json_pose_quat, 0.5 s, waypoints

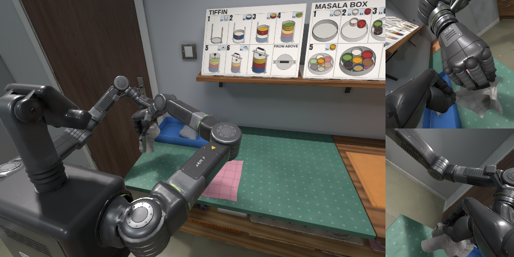R 479 88 998, 0 25 -97, 2 97 25, 0, tips 16 33 124, 22 46 124, 4 46 125, -12 47 122, -28 49 110. L 579 81 999, 1 -10 -99, -10 99 -10, 0, tips 15 -36 123, 20 -45 124, 4 -45 124, -13 -47 122, -28 -49 109. Base. Camera -146 -432 1509, 77 32 -55, 34 -94 -7
{"right": {"position": [0.479, 0.088, 0.998], "rotation": [0.001, 0.013, 0.992, 0.126], "gripper": 0.000, "thumb": [0.016, 0.033, 0.124], "index": [0.022, 0.046, 0.124], "middle": [0.004, 0.046, 0.125], "ring": [-0.012, 0.047, 0.122], "little": [-0.028, 0.049, 0.110]}, "left": {"position": [0.579, 0.081, 0.999], "rotation": [0.003, -0.053, 0.997, -0.050], "gripper": 0.000, "thumb": [0.015, -0.036, 0.123], "index": [0.020, -0.045, 0.124], "middle": [0.004, -0.045, 0.124], "ring": [-0.013, -0.047, 0.122], "little": [-0.028, -0.049, 0.109]}, "base": [0.000, 0.000, 0.000]}

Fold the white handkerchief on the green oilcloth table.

{"right": {"position": [0.481, 0.088, 0.997], "rotation": [0.000, 0.013, 0.992, 0.126], "thumb": [0.016, 0.048, 0.119], "index": [0.020, 0.037, 0.120], "middle": [0.005, 0.041, 0.122], "little": [-0.028, 0.050, 0.110]}, "left": {"position": [0.580, 0.081, 0.998], "rotation": [0.002, -0.053, 0.997, -0.050], "thumb": [0.017, -0.048, 0.119], "index": [0.020, -0.037, 0.120], "middle": [0.004, -0.042, 0.122], "little": [-0.028, -0.050, 0.109]}}
